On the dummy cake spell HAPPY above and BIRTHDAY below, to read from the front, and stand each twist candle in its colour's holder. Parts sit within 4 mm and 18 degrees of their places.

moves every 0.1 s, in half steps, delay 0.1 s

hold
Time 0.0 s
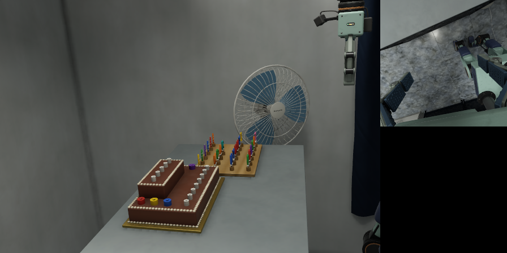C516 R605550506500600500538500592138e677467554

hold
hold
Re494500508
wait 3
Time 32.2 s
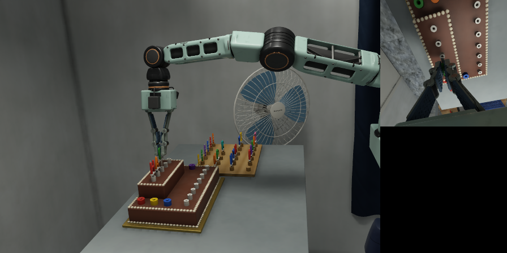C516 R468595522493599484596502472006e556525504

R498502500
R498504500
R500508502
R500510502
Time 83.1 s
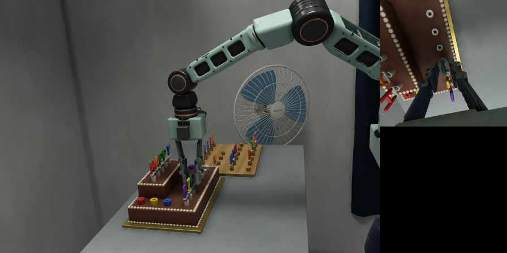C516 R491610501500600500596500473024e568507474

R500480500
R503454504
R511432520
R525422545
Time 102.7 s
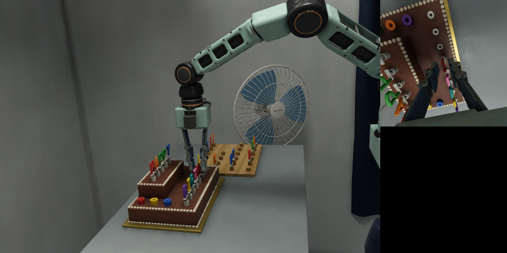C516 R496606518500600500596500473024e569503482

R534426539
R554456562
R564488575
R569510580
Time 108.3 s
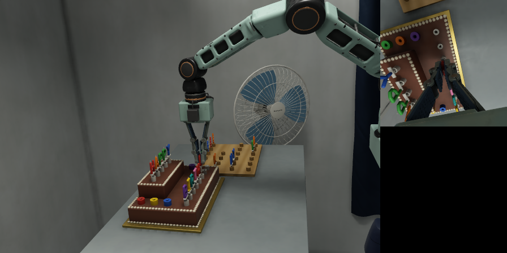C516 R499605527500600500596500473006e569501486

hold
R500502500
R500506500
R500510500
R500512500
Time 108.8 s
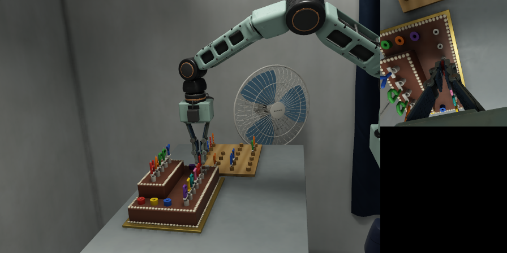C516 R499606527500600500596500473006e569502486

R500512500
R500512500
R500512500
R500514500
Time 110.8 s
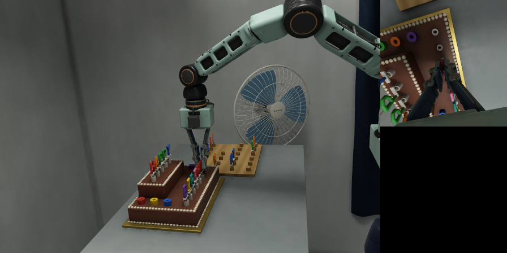C516 R499610527500600500596500473006e568503486

hold
hold
hold
hold
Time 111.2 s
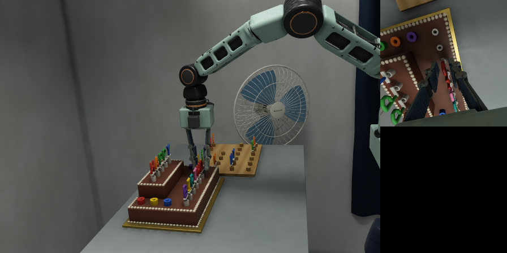C516 R499610527500600500596500473024e568503486

R500494500
R500472500
R503446506
R518428527
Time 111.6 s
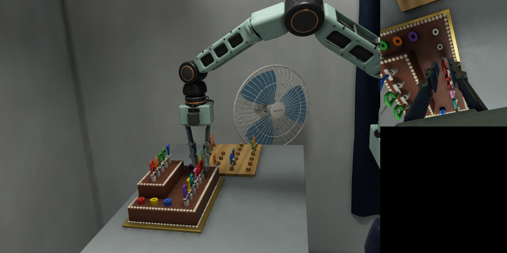C516 R499606527500600500596500473024e569502486

R534428551
R548452573
R558480586
R561500592
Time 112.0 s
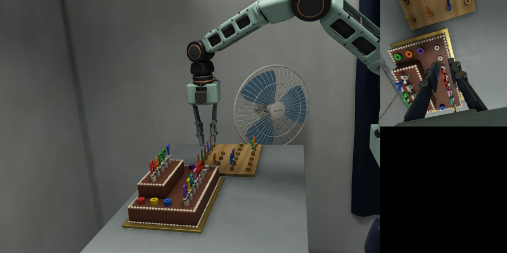C516 R507594539499600500596501473024e575494491

R561508594
R561512592e504496540
R561514592e502500540
R563514593
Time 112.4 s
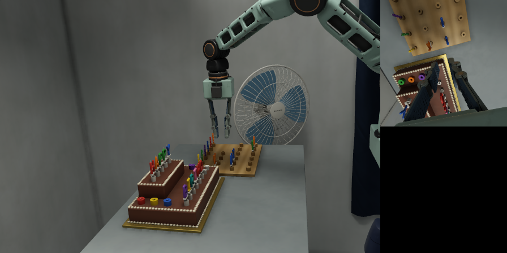C516 R521595559500600500596500473024e577491500

R561512594
R561512594
R563512593
R561512592
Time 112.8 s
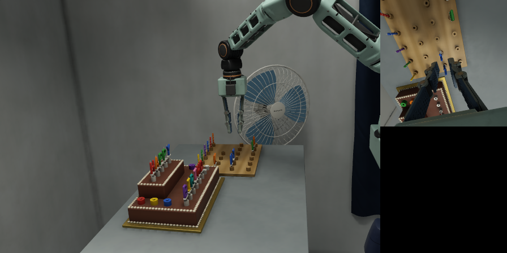C516 R534598580500600500596500473024e578491511

R561514592
R561516592
R558518588
R550528575e498526553
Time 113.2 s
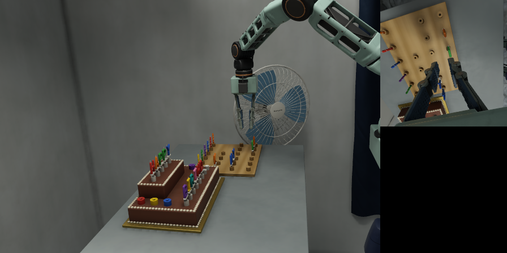C516 R548601600500600500596500473024e580494525

R538538559e494528541
R524540535
R510534515
R503518504
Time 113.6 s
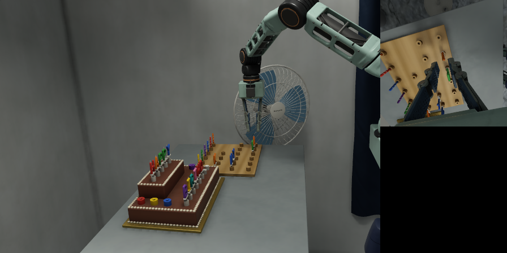C516 R555609610500600500596500473024e579500535

hold
hold
hold
R500526500
R500550502
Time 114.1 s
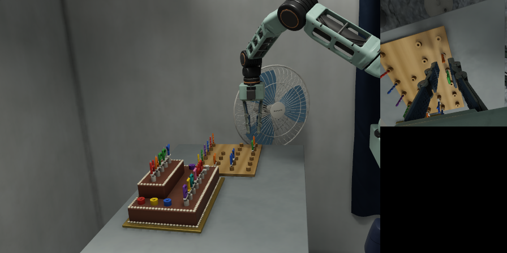C516 R555610610500600500596500473024e579501535

R500552502
R500534502
R500518498
R498510498
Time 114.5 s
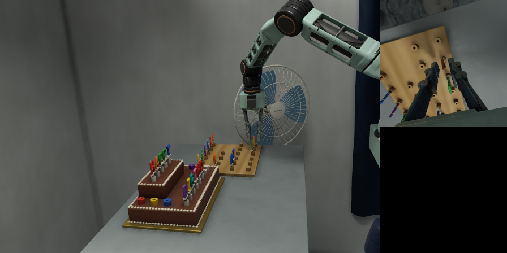C516 R555620611500600500596500473024e577505538

R498506500
hold
hold
R500498500500500500476
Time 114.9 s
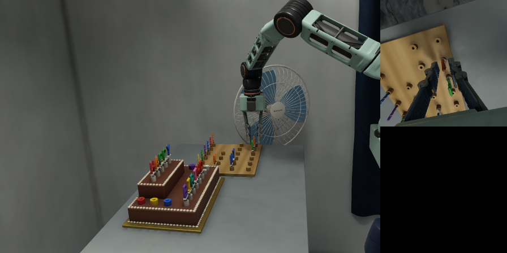C516 R555621611500600500596500473024e576506538

hold
hold
hold
hold
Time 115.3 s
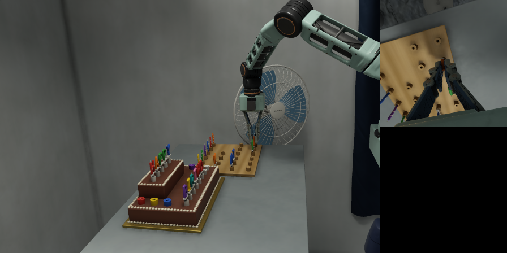C516 R555621611500600500596500473006e576506538

hold
R500496500
R500478500
R500456498
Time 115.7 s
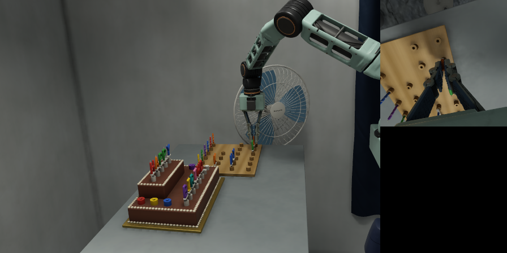C516 R555620611500600500596500473006e577506538

R492432487
R482418473
R466426449
R450448429
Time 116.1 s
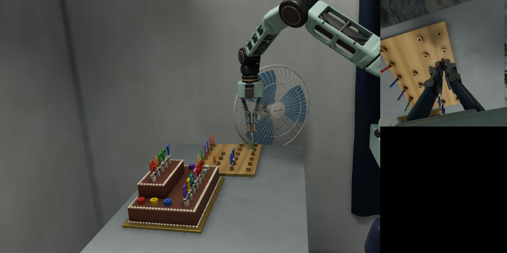C516 R552605607500600501596501473006e579499533

R440474416e488484435
R435490411
R435498409
R437502409
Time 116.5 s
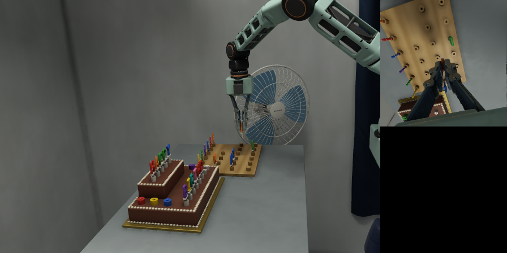C516 R537600586500600501596500473006e577493516

R437502411
R435502409
R435500409
R435500409
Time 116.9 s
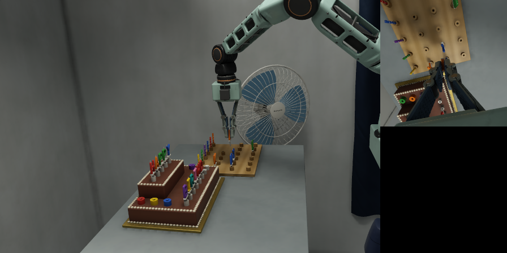C516 R525600568500600501596500473006e576493508

R436502413
R437502411
R438502413e485520456
R443502422e484522460
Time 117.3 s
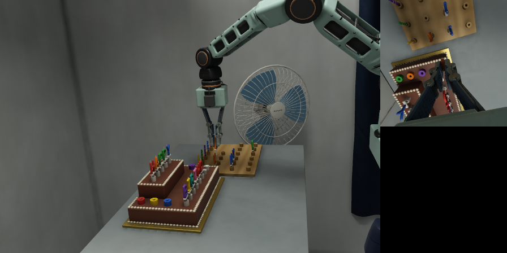C516 R509600547500600501596500473006e572496496

R453508434
R464514449
R482520473
R492520489
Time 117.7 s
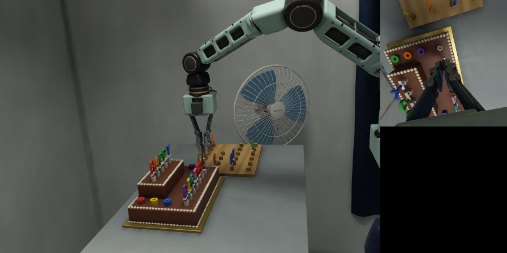C516 R502603536500600501596500473006e570500491

R498514498
hold
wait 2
R500502500
R500506500
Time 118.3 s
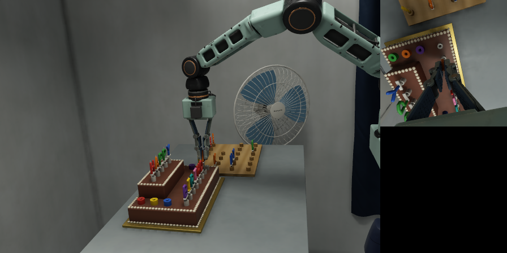C516 R501605536500600500596500473006e569501491

R500508500
R500510500
R500510500
R500512500
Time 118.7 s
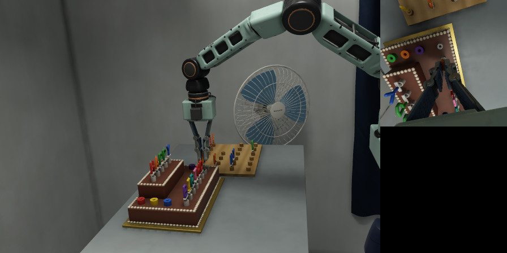C516 R501607535500600500596500473006e569502491

R500512500
R500512500
R500512500
R500514500
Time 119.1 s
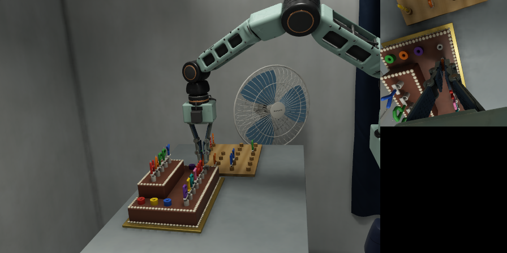C516 R501609535500600500596500473006e568503491

R500512500
R500508500
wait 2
R500500500
hold
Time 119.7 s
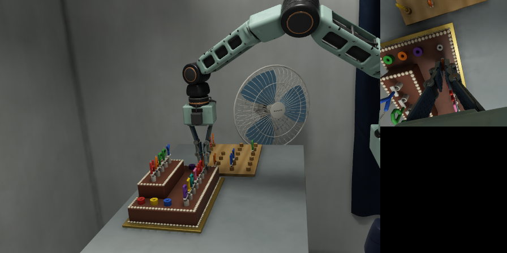C516 R501610535500600500596500473006e568503491

hold
hold
R500500500500500500518
hold
hold
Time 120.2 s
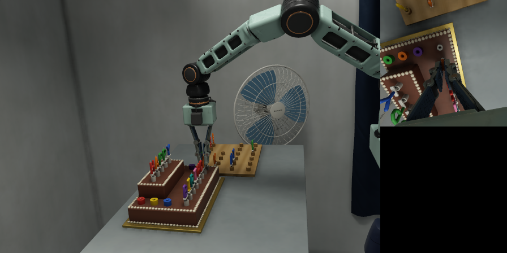C516 R501610535500600500596500473010e568503491

hold
hold
hold
R500490500
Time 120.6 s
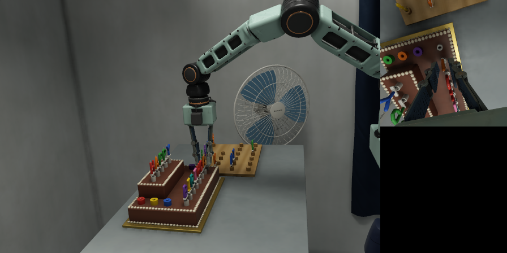C516 R501610535500600500596500473024e568503491

R500466500
R505442507
R518426524
R531434546
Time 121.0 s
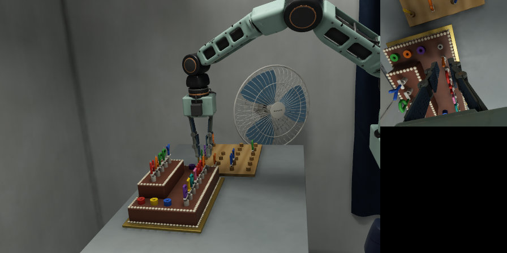C516 R502601537500600500596500473024e570500491

R548468571
R558504584
R558526588
R558536586
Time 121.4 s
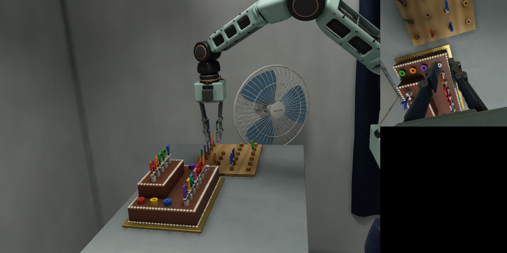C516 R514597555500600500596500473024e575493500

R558540586
R557540582e492512542
R550538571
R537534555
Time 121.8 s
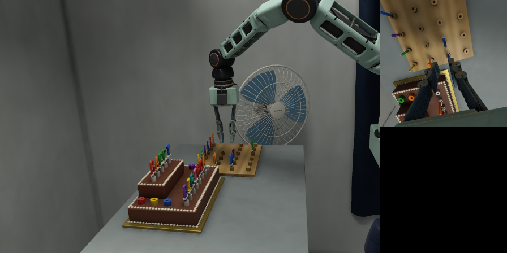C516 R525605570500600500596500473024e574495507

R524530537
R513524520
R505512505
hold
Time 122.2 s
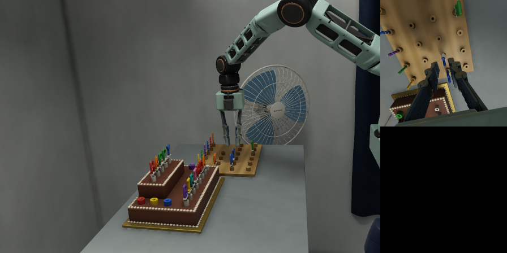C516 R530611577500600500596500473024e573497513

hold
hold
R500524500
R500546500
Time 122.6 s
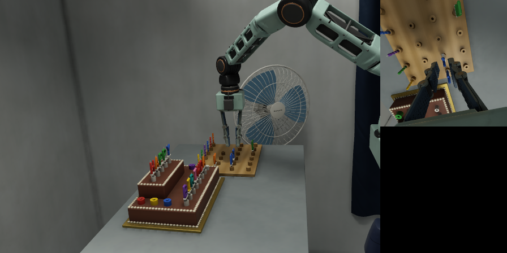C516 R530611577500600500596500473024e573498513

R500548500
R498534502
R500520500
R500510500
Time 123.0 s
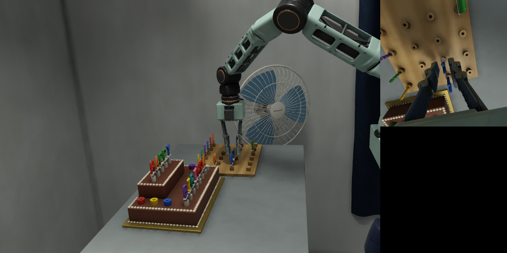C516 R530620577500600500596500473024e570502515

hold
hold
R500500500500500500476
hold
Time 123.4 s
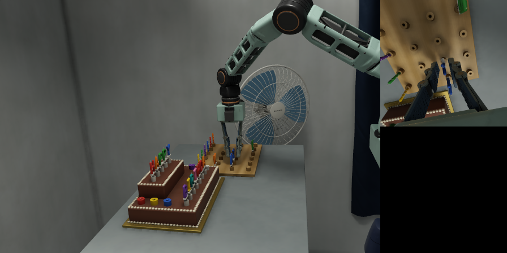C516 R530621577500600500596500473024e570502515

hold
hold
hold
hold
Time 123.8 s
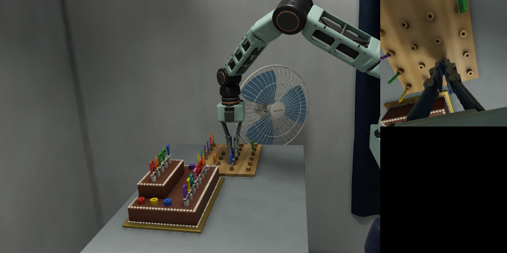C516 R530621577500600500596500473006e570502515

R500496500
R500480500
R498458498
R493432491
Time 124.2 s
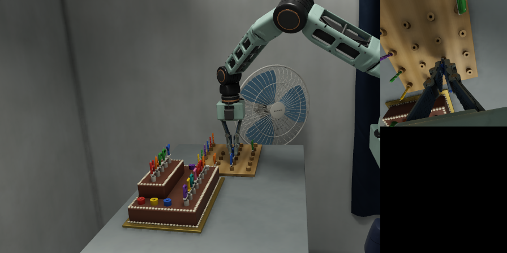C516 R530618577500600500596500473006e570501515

R482418478
R465426455
R449450433
R435474419
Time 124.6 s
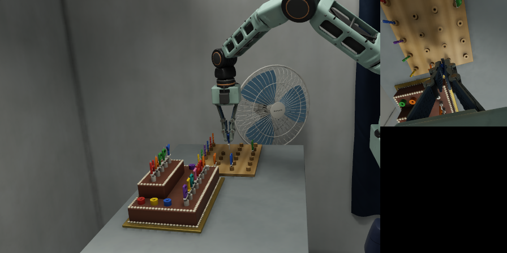C516 R523601568500600501596500473006e575494507

R434492417e484514452
R437502421
R442504428
R454510440
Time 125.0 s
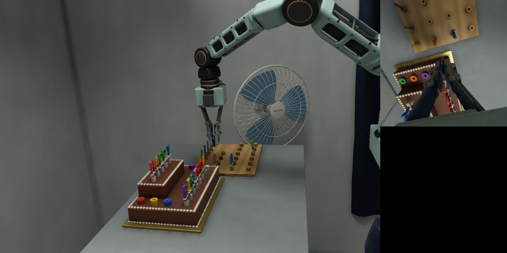C516 R509601551500600501596500473006e571498498

R465514455
R478520473
R490522489
R498514498
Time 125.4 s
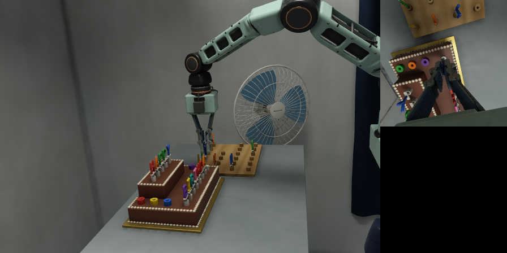C516 R504604544500600501596500473006e569500495

hold
hold
hold
R500504500
R500506500
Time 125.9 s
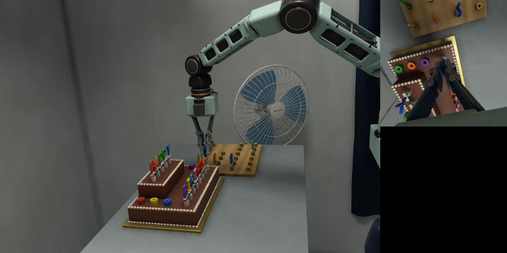C516 R504605544500600500596500473006e569501496

R500510500
R500510500
R500512500
R500510500
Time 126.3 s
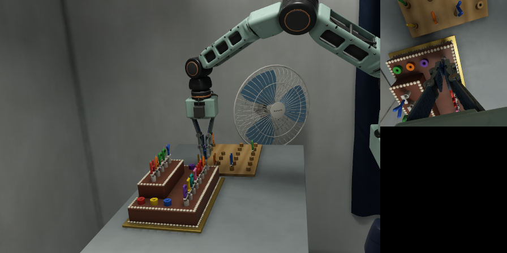C516 R504607544500600500596500473006e568502496

R500512500
R500514500
R500514500
R500514500
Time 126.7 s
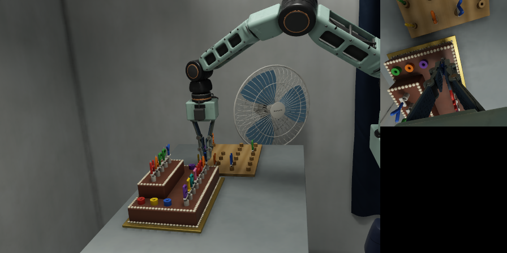C516 R504610544500600500596500473006e567503496

hold
hold
R500500500
hold
hold
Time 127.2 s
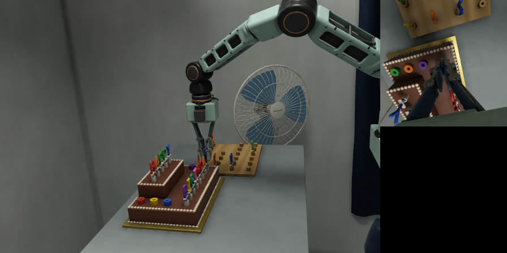C516 R504610544500600500596500473006e567503496

hold
R500500500500500500518
hold
hold
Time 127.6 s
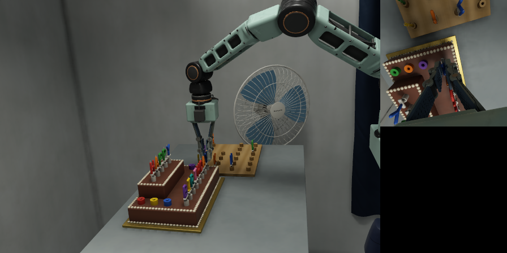C516 R504610544500600500596500473020e567503496

hold
hold
R500480500
R500454502
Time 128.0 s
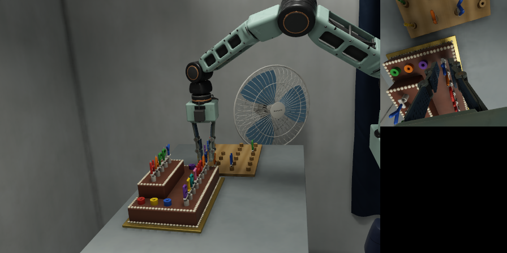C516 R504609544500600500596500473024e568502496

R502428516502494500500
R504416538504486501500
R506436564504476501500
R509472584506468501500
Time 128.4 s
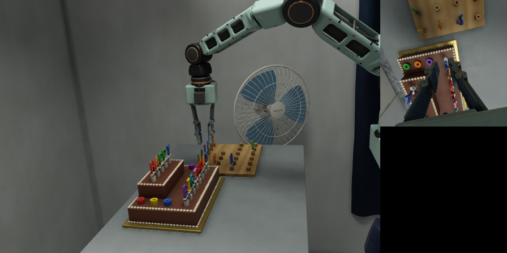C516 R504594550499600503598502480024e571497497

R509500596508464501500
R509514596509464503500
R509518596509464503500
R509520594509464503500
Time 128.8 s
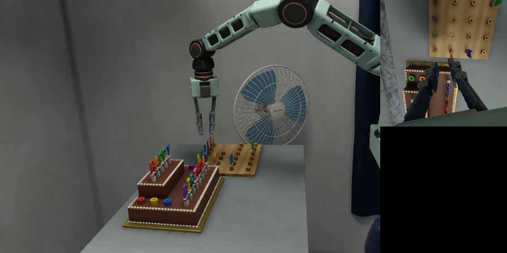C516 R506594570497600507600503507024e572498508

R509524596510464502500
R509522596510464502500e498520549
R509522596509462503500e500522553
R509522596509462505500
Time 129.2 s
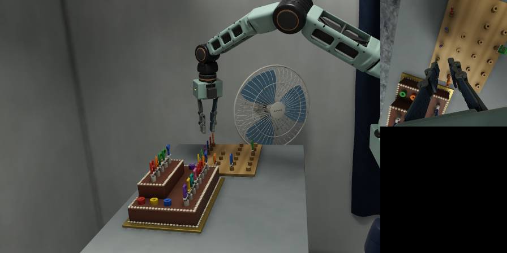C516 R509600593492599513593502537024e571503523

R509524596511464504500
R509522594510464502500
R508522590509466503500
R509524582507470503500
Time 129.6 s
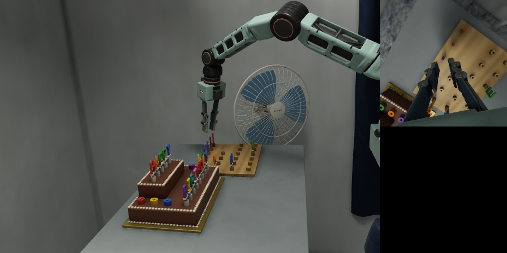C516 R511605614486598516579501561024e573510537

R507524558507478503500
R503524534504486501500
R498516514
R499508506502498502500
